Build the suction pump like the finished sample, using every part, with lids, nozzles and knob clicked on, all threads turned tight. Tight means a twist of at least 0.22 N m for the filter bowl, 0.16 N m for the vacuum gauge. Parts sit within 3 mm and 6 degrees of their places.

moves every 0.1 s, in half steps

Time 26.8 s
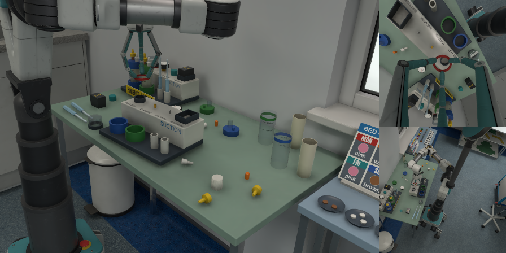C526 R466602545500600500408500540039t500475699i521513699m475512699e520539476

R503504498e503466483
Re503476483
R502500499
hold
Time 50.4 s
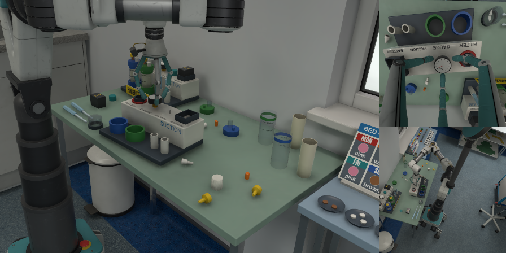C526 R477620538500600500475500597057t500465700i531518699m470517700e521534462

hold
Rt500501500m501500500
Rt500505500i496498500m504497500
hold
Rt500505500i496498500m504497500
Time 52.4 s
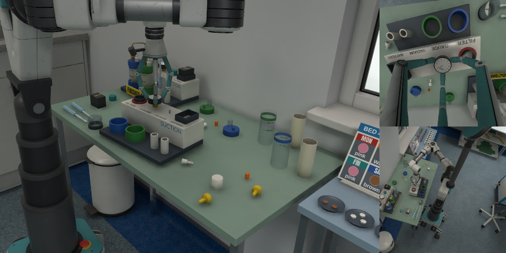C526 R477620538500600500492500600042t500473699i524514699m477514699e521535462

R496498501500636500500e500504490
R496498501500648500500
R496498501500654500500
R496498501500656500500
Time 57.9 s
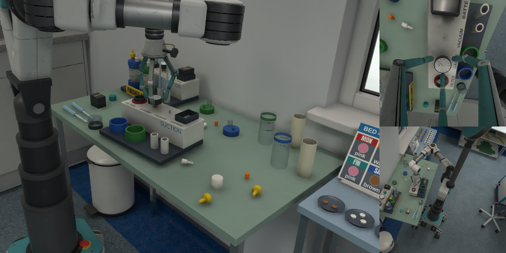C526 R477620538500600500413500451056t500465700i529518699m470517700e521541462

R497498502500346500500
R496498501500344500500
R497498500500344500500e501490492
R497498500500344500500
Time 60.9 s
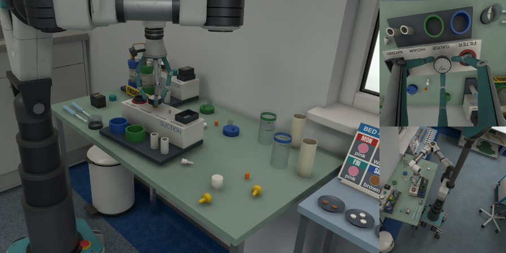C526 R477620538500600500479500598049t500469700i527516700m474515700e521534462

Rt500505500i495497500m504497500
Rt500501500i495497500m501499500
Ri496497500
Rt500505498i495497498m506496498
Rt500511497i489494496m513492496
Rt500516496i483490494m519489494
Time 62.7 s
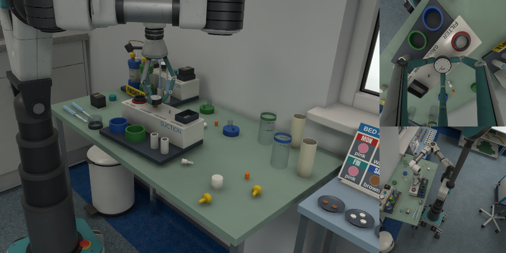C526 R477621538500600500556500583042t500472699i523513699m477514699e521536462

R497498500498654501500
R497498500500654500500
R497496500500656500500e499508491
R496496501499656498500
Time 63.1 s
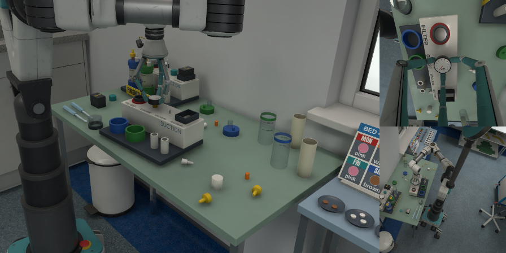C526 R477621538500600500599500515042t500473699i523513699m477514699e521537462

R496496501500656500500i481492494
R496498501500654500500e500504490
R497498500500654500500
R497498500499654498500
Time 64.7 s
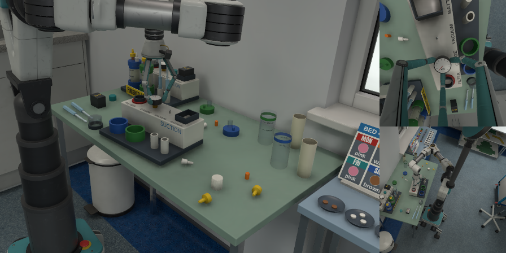C526 R477621538500600500400500499042t500473699i523514699m476514699e521541462

R497496502500656500500e500506490
R497498502500644500500
R497498502500626500500
R497496502500592500500
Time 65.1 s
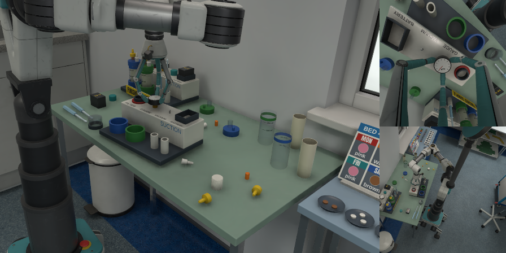C526 R477621538500600500421500561042t500473699i523514699m476514699e521543461

R497496502500556500500
hold
hold
hold
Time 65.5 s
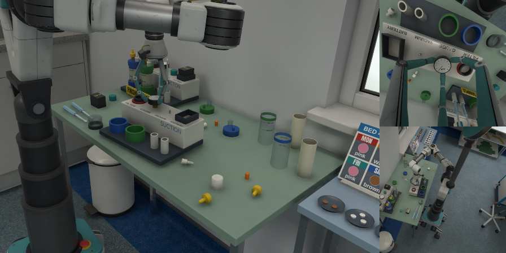C526 R477621538500600500438500579042t500472699i523514699m476514699e521543461

hold
Rt500513497i483491495m517488495
Rt500506499i492496498m508494498
Rt500499500i500501500m500501500
Ri501501500m499501500
R498498501t500499500i501501500m499501500
Rt500499500i501501500m498501500
Rt500497500i502502500m497502500
Rt500495500i504503500m496502500
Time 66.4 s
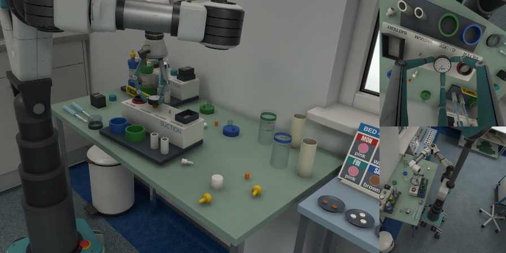C526 R477621538500600500438500579048t500469699i526515699m473516700e521543461

R497498500t500496500i504502500
Rm498501500
hold
Ri501500500
hold
R497498500500482500500
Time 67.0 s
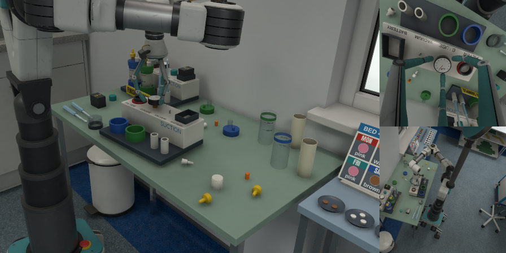C526 R477621538500600500438500579056t500465699i530517699m470517700e521543461

R497498500500456500500
R497498500500418500500
R496498501500384500500e501490494
R497498502500360500500
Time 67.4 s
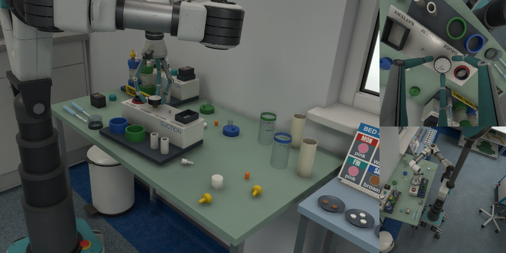C526 R477621538499600500416500554056t500465699i530517699m470517700e521543461

R497498502500348500500
R497498500500342500500
R497498500502340499500e499486496
R497498500502340499500
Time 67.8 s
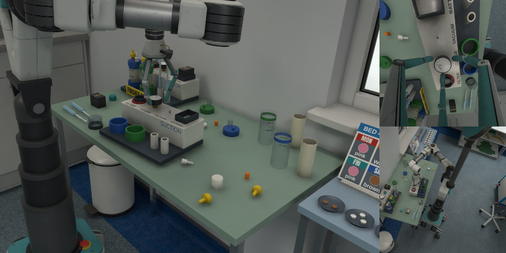C526 R477621538500600500403499475056t500465699i530517699m470517700e521541462

R497498500502340499500
R497498500500340500500
R497498500500340500500
R497498502500340500500e501490494
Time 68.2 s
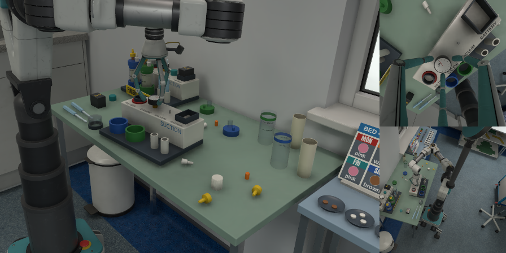C526 R477621538500600500445500416056t500465699i530517699m470517700e521540462

R497498502500340500500
R497498502500340500500
R497498500500340500500
R497498500500340500500e501488492
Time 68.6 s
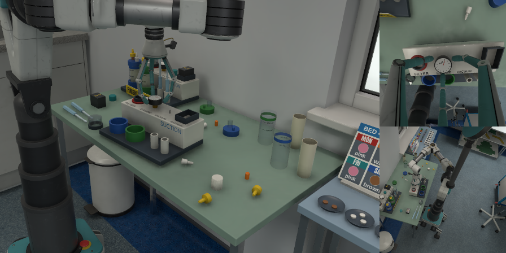C526 R477621538500600500537500407056t500465699i530517699m470517700e521539462

R497498500500340500500
R497498500500340500500
R497498500500340500500
R497498500500340500500
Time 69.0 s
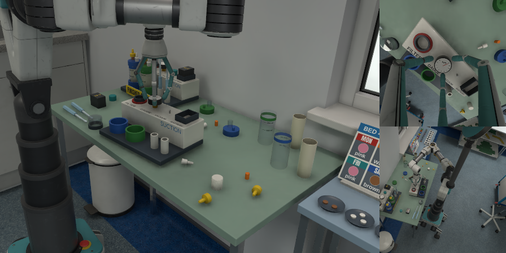C526 R477621538500600500594500466056t500465699i530517699m470517700e521537462

R498498501501342502500e500492490
R497498502500352500500
R497498502500372500500
R496498501500406500500
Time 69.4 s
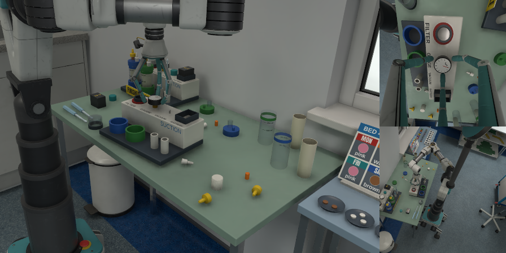C526 R477621538500600500590500544056t500465699i530517699m470517700e521536463

R497498500500442500500
hold
hold
hold
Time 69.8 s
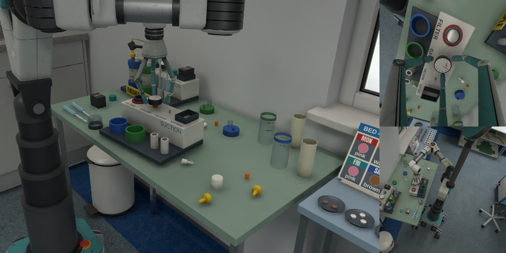C526 R477621538500600500576500565056t500465699i530517699m470517700e521536462

hold
Ri499500500m501499500
Rt500505500i496498500m505497500
hold
Rt500505500i496497500m505497500
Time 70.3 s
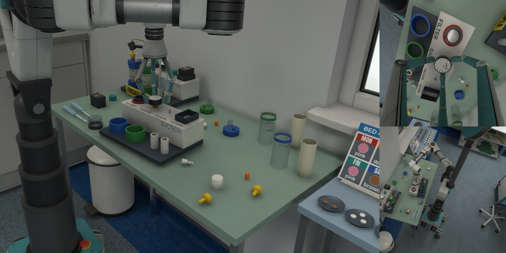C526 R477621538500600500576500565048t500469699i527515699m474515700e521536462

Rt500505500i496498500m505497500
Rt500505500i496498500m501500500
Rt500501500i499500500m501499500
Rt500505498i493496498m509495497
Rt500510497i486492496m516490495
Rt500514496i482489494m520489493
Rm519489494
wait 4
R496496501500518500500
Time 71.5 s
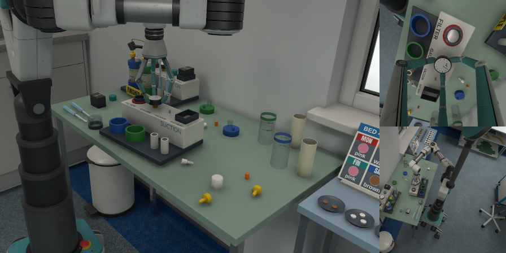C526 R477621538500600500576500565042t500473699i524513699m476514699e521536462

R496496501500546500500
R496498501500582500500
R496498501500616500500e500500493
R496498501500638500500
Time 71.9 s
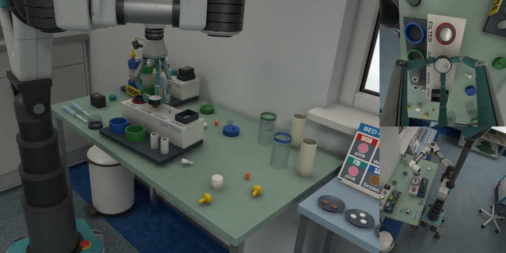C526 R477621538500600500593500536042t500473699i524513699m477514699e521537462

R497498502500650500500i482491495m518488494
R497498502500656500500
R498498501500658500500
R497498500500660500500e499506491
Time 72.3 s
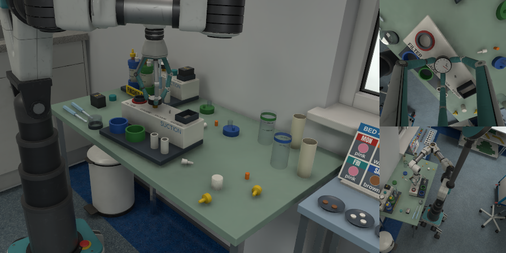C526 R477621538500600500590500457042t500473699i524514699m476514699e521538462

R496498501499660498500
R496498501499658498500
R496498501500658500500
R497498500500658500500e499508491
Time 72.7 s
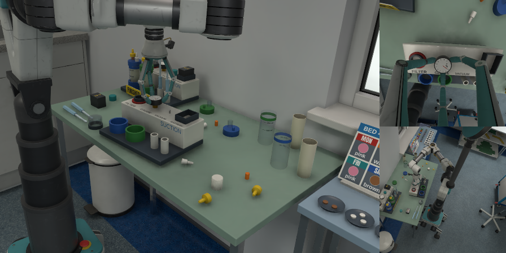C526 R477621538500600500528500404042t500473699i524514699m477514699e521539462

R497498500500660500500
R496498501500660500500
R496498501500660500500i481492494m517488494
R496496501500646500500e498510494
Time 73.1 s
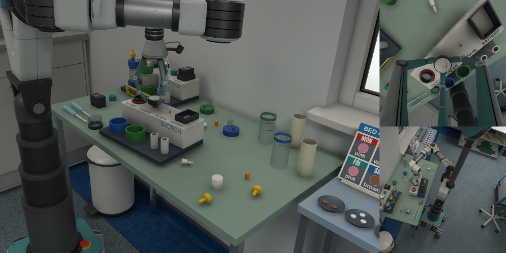C526 R477621538500600500447500415042t500473699i524513699m477514699e521540462

R496496501500628500500
R496496501500602500500
R496496501500578500500
R496496501500560500500
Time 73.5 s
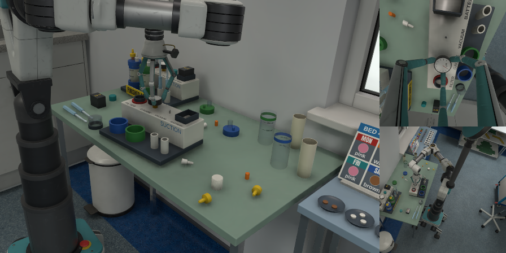C526 R477621538500600500408500461042t500473699i525512699m478514699e521541461

R497496500500552500500i480495495m515487495
R497496500500542500500e498498494
R497496500500532500500
R497498500500524500500i478496494m514485495
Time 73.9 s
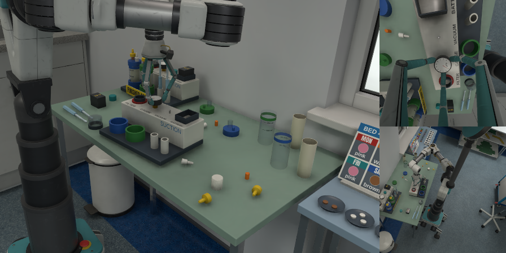C526 R477621538500600500401500483042t500473699i525512699m478515699e521541461

R497498500500492500500
hold
hold
hold
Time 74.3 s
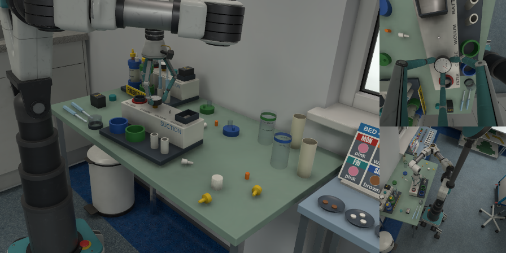C526 R477621538500600500402500480042t500473699i524513699m477514699e521541461

hold
R496498501500508500500
R496498501500514500500
R496498501500514500500
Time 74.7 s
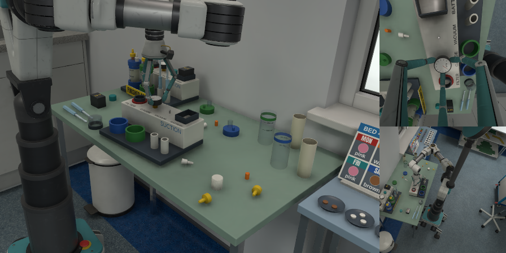C526 R477621538500600500402500482042t500473699i524513699m477514699e521541461

hold
Ri479496494m515485494
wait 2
Rt500506499i489498498m507492498
Rt500501500i500500501m500500501
Rt500499500i501501500m499501500
Rt500499500i501501500m499501500
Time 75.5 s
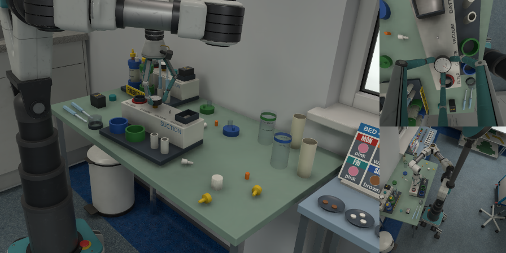C526 R477621538500600500401500486045t500470699i526513700m476515700e521542461

Rt500498499i501502499m498501499
Rt500498500i502502500m498501500
Rt500493500i505504500m493503500
Rt500494501
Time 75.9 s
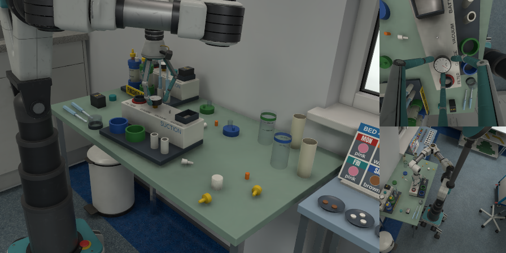C526 R477621538499600500401500486052t500467699i529515699m473517700e521542461

Ri503503500
hold
Ri501501500m499500500
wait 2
R503466493
R512438479
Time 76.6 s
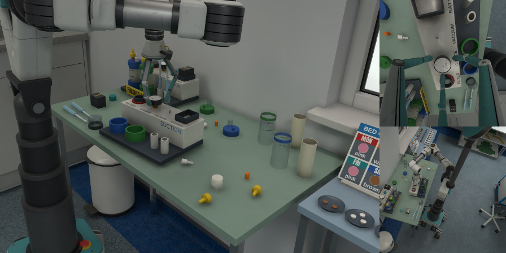C526 R477620538499600500401499486061t500463700i532518699m468518700e521541461

R533430443
R554448406
R573478374
R581502358499502498500
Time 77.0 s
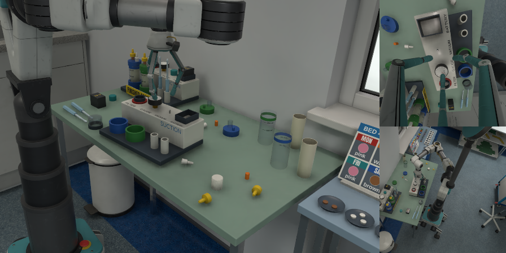C526 R483612529500600501401500486061t500463700i532518699m468518700e519537445

R585516353
R585524353
R585526353
R587526352
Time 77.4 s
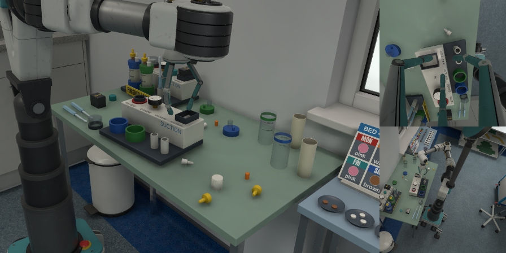C526 R497615507500600501401500487061t500463700i532518699m468518700e508538416

R586526350
R587526352
R587526352
R587528352
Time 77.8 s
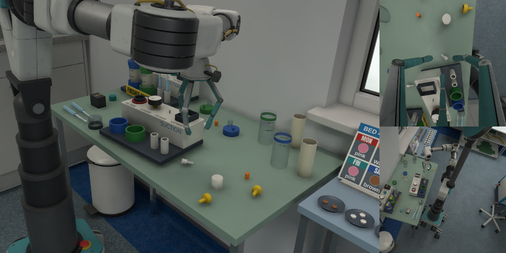C526 R512620481500600500401500487061t500463700i532518699m468518700e492537395

R583542357499502498500e413490424
R575558370e432496445
R554574406e461500469
R532580444e486502488
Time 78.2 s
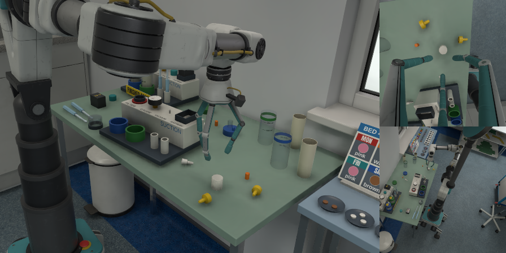C526 R524628460500600500401500488061t500463700i532518699m468518700e481536385

R512564475e500502500
R503542491e502502503
Re501502502
hold
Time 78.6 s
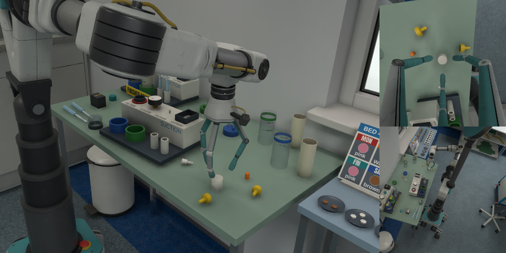C526 R526636457500600500401500488061t500463700i532518699m468518700e481536385

hold
hold
hold
R498514501t500505500i496498500m504497500
R498530501
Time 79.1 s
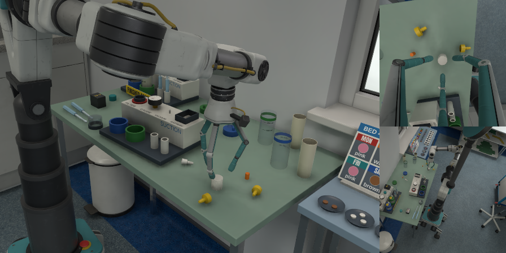C526 R526638457500600500401500488056t500466700i530517699m470517700e481536385

R500544500t500505500i496498500m504498500
R500546500t500503499i496498499m504498499
R500534500t500510498i488493497m513493497
Rt500502500i498499500m503499500
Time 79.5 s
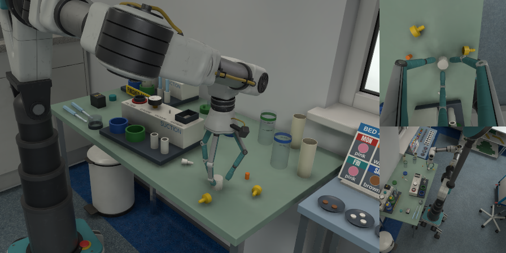C526 R527644457500600500401500488036t500474698i521512698m480512698e483537387

Rt500498501i503501501m497502501
hold
hold
hold
Rt500503500i498499500m502499500
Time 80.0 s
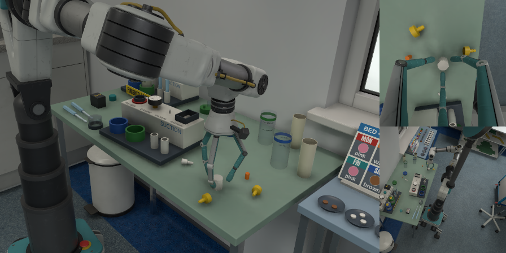C526 R527645457500600500401500488047t500470699i526515699m474515699e484537387

Rt500505500i496498500m504498500
Rt500505500
Rt500505500i496498500m504498500
Rt500505500i496498500m504497500
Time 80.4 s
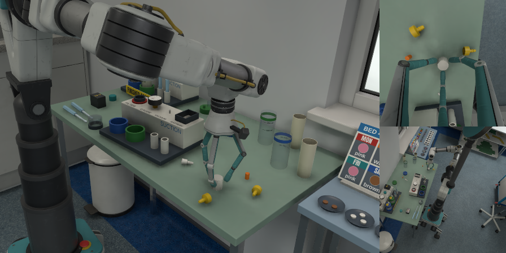C526 R527645457500600500401500488037t500476699i522513699m478513699e484537387

Rt500505500
Rt500505500i497498500m504498500
Rt500505500i497498500m504498500
Rt500501500i496498500m504498500
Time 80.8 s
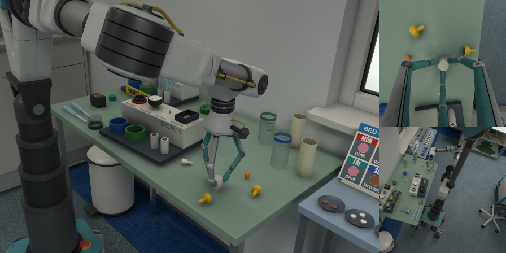C526 R527645457500600500401500488028t500482700i519511699m482511700e484537387

Rt500503499i496498499m504497499
Rt500507497i491495497m509494497
Rt500509497i490495496m510494496
hold
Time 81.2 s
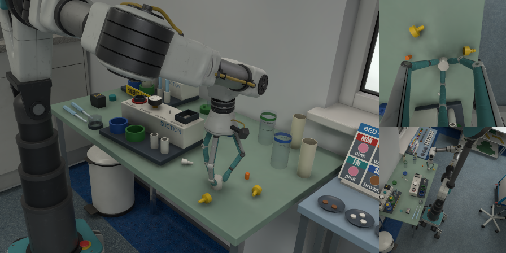C526 R527645457500600500401500488026t500483699i518511699m482510699e484537387

Rt500507498i491494497m510494496
hold
hold
R497464502
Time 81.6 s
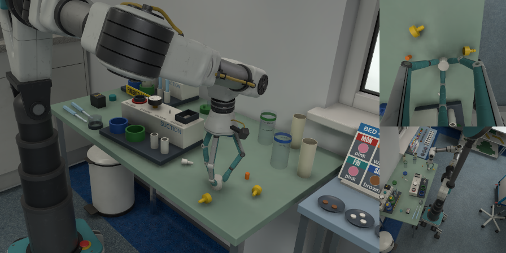C526 R527645457500600500401500488026t500482699i518510699m483510699e484537387

R495430506
R481392525
R464376550
R442390584
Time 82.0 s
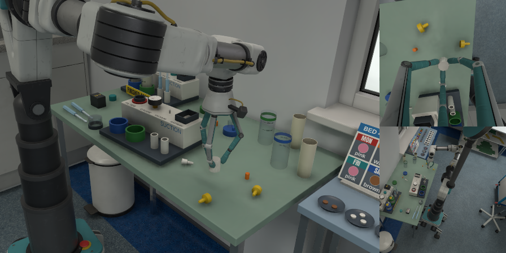C526 R524630461501600500401501488026t500482699i518510699m483510699e481536386

R421414611
R408438630
R402452639e583510574
R400458640e593506591
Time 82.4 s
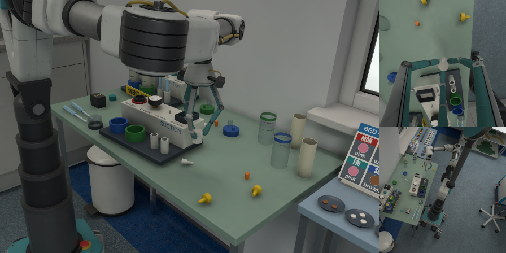C526 R511620480501600500401501488026t500482699i518510699m483510699e490537393

R399462641e596502606
R400462640e597498622
R400462640
R399462641
